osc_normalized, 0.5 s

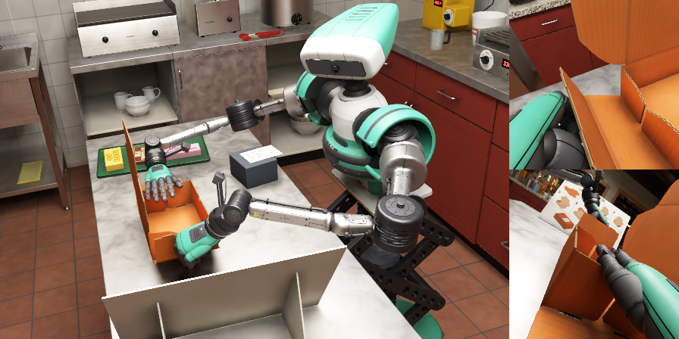R 592 -104 14, -6 56 -83, 14 83 55, 28, tips 53 105 73, 27 143 97, 4 154 102, -18 145 97, -40 122 86. L 596 213 58, -6 -44 -90, -100 6 3, 13, tips 14 -27 124, 15 -66 125, 6 -43 72, -9 -40 64, -21 -40 58. Base. Camera 749 1283 842, -25 -85 -47, -95 32 -6

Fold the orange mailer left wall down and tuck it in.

[0.000, 0.000, 0.000, 0.000, 0.000, 0.000, 0.37, 0.000, 0.000, 0.000, 0.000, 0.000, 0.000, 0.000, 0.000, 0.000, 0.000, 0.000, 0.000, 0.000, 0.000, 0.000, -0.039, -0.097, 0.119, 0.234, -0.213, -0.434, 0.49, 0.000, 0.036, 0.002, 0.000, -0.050, 0.002, 0.000, 0.000, 0.000, 0.000, -0.001, 0.007, -0.001, 0.001, 0.008, 0.000, 0.000, 0.000]
